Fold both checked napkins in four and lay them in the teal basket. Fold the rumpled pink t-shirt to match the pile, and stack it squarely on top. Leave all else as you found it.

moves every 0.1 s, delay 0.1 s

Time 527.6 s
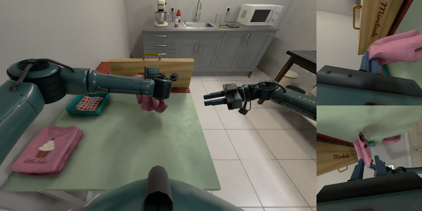C543 R549588353410540518481503402030e623553272 L485573378468532589500594466005e432537310 E500543

hold
hold
hold
hold
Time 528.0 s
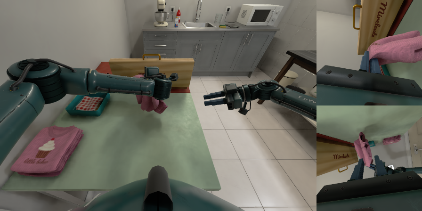C543 R549588353410540518481503402030e623553272 L485573378468532589500594466005e432537310 E500543

hold
hold
hold
hold
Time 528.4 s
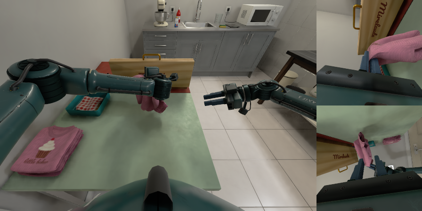C543 R549588353410540518481503402030e623553272 L485573378468532589500594466005e432537310 E500543

hold
hold
hold
L500508497499500500500
L499517494
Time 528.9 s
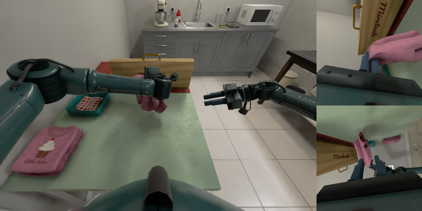C543 R549588353410540518481503402030e623553272 L485573378468532589500594466005e432537310 E500543

L499521493499500500500
L499520492498500500500
L500519491
L500519491498500500500
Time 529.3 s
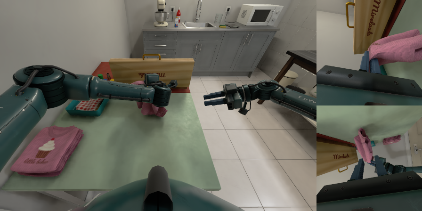C543 R549588353410540518481503402030e623553272 L485581376468534589500593464005e432541310 E500543

L500519490498500500500
L500518489498500500500
L500517487498500500500
L500517486497500500500e502504500
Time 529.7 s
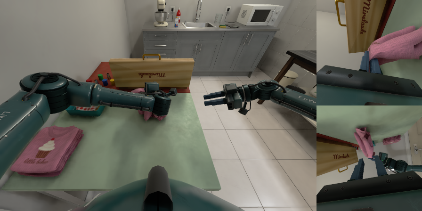C543 R549588353410540518481503402030e623553272 L485589371468537588500592461005e432545309 E500543

L501517485497500500500e503504500
L501517485497500500500e501508499
L501517484
L501516484498499500500
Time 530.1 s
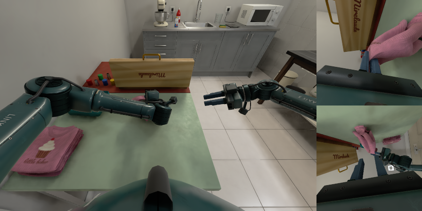C543 R549588353410540518481503402030e623553272 L485596365468540586500591458005e432548309 E500543

L502516484497500500500
L501516484497500500500
L500516484497500500500
L500516485497500500500
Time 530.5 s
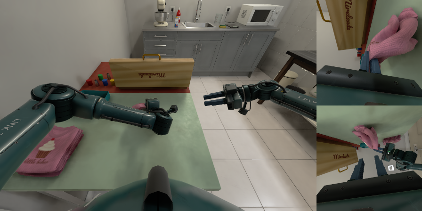C543 R549588353410540518481503402030e623553272 L486603358468543585500589455005e433553308 E500543

L501516486
L501515486498500500500
L501515485497500500500
L500515485497500500500
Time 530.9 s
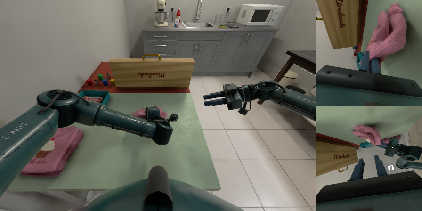C543 R549588353410540518481503402030e623553272 L486609352468545583500588452005e433557307 E500543

L500515486497500500500e503506499
L501514486
L501513486498500500500
L500514485497500500500
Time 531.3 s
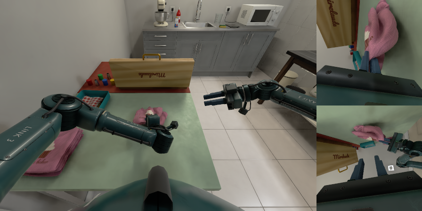C543 R549588353410540518481503402030e623553272 L486615346468548582500586449005e434560307 E500543

L500514486497500500500
L501514486497500500500
L501514486497500500500
L500513486
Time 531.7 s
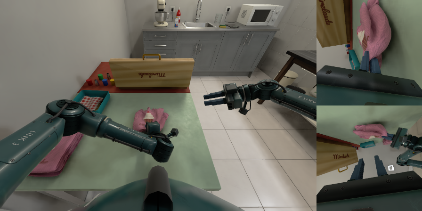C543 R549588353410540518481503402030e623553272 L486621340468551580500584446005e435564305 E500543

L500513486498500499500
L500512486497500500510
L500508491498500500503
L501503496
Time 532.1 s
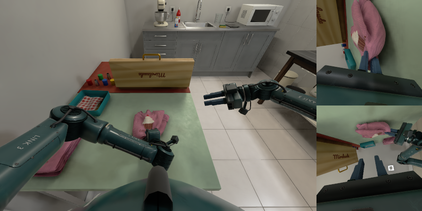C543 R549588353410540518481503402030e623553272 L486627334468554578500582443012e435568304 E500543

L501501499500500500505
L500500498500500500513
L500500497
L500500497500500500505
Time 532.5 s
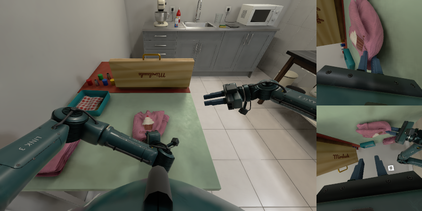C543 R549588353410540518481503402030e623553272 L487628333469554578500582443016e436569304 E500543

L502500495499500500500
L503499491497501499500
L504497487497501499500e501498501
L504496484497501499500
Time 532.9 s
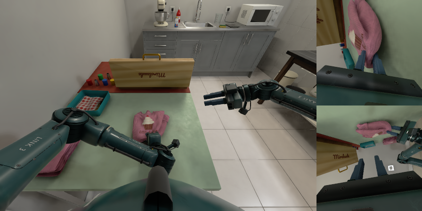C543 R549588353410540518481503402030e623553272 L487627330469556577500581441021e436569304 E500543

L505495483497501499503
L505495483497502499500
L504495487497502499500
L503494491497501498500
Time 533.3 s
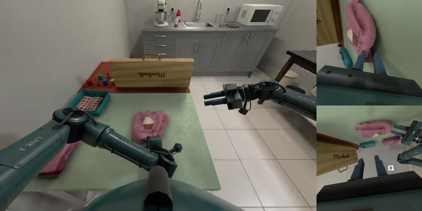C543 R549588353410540518481503402030e623553272 L489626323472560575500578438024e436569304 E500543

L500493496495501497500
L498493499492503496503
L495492500491503495500
L492492500490503495500
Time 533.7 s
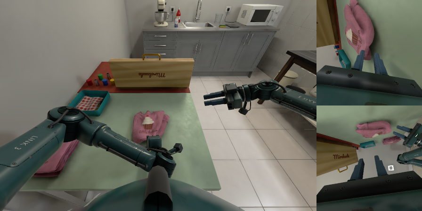C543 R549588353410540518481503402030e623553272 L490623321477567571502573432027e433567304 E500543

L490491501490503495500
L488490501490503494500
L485489500491503494500
L482488500491503495504e466482493
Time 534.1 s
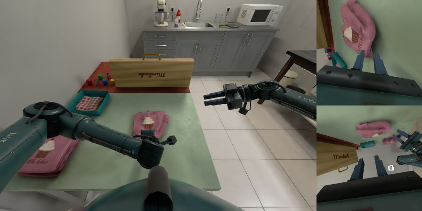C543 R549588353410540518481503402030e623553272 L486619321485578561504562422027e421563303 E500543

L480487500491503495500
L478486501491503495500
L476486501490503495500
L474484501490503495500
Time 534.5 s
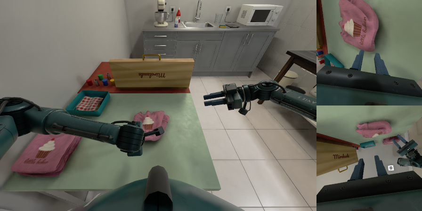C543 R549588353410540518481503402030e623553272 L477614321494586550505551414031e406556299 E500543

L472483501490503495500
L470483501491503495503
L468483501491503494500
L466483501490502495500
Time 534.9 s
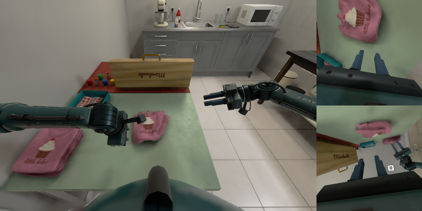C543 R549588353410540518481503402030e623553272 L466607321503593538504538407034e390548288 E500543

L464482501490502495500
L466482501491503495500
L478488501495502497500
L492496500
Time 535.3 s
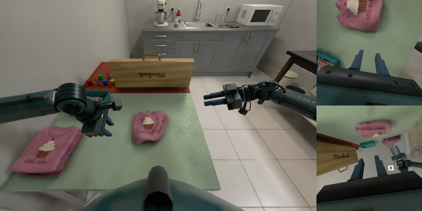C543 R549588353410540518481503402030e623553272 L451599322512596524503524403034e377543274 E500543

hold
hold
R492504504500501496500 L504504509499498499500
R484509508499501492500 L508507519498497497500
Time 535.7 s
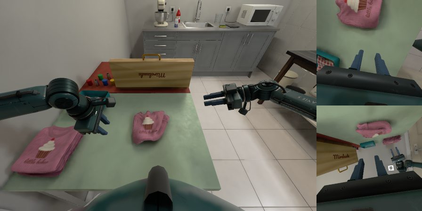C543 R549588353410540518481503402030e623553272 L449598322513596523502523403034e376542272 E500543

R480512510498501490500 L510508523497497496500
R481512510499501490500 L509508523497496495500
R481511509499502490500 L509508522498496495500e511503514
R481511510499502490500 L509508522498496496500e511502514
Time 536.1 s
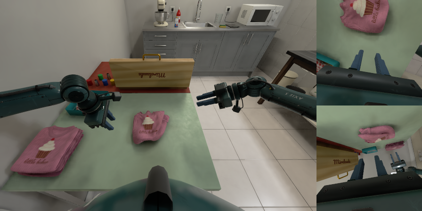C543 R542593356417552519480504402030e620552278 L453601330517597520508519402034e380544278 E500543

R481511510499501490500 L509507523498496496500e512504514
R481511510499501490500 L509507522498497496500e512506513
R480512509498502490500 L510508522498497496500e512505513
R481511510498502490503 L510508522498496496500
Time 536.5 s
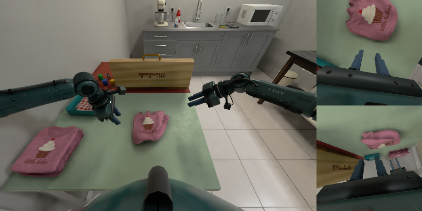C543 R534597360426564519479506402030e614550285 L457604340522596518515515402034e385546284 E500543

R482511510499501490500 L509507523498496496500
R481511509499501491500 L509507522498496495500
R481512509499502491500 L509508522498496496500
R481512510499502490500 L509508522498496496500
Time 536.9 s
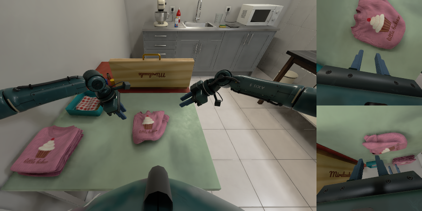C543 R526602364436574520478507403033e606547294 L461607349527595516521510403034e391548289 E500543

R481511510499501490500 L510508522498497496500
R480511509498501490500e471490518 L510508522498496496500
R481511509499501490500 L509508522498496496500
R481511509499501490500 L509508522498496495500
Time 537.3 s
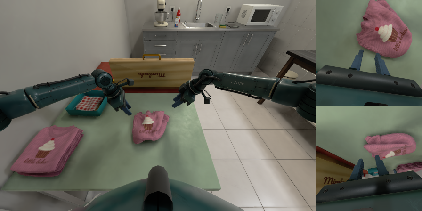C543 R518607368448583519477508403033e595544301 L465611359532594514527505404034e398551294 E500543

R481512509499502490500 L509508523499496496500
R482511509499502491500 L509507521499497496500
R488506506499501494500 L506504513499498498500
hold
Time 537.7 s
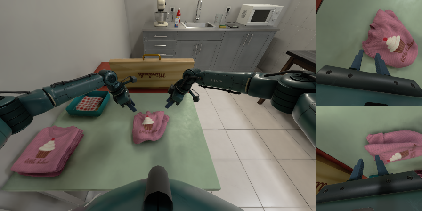C543 R510612372460590519477510403033e581543307 L469614368537592513532501405034e406555299 E500543

hold
hold
hold
hold
R500501499 L500500500
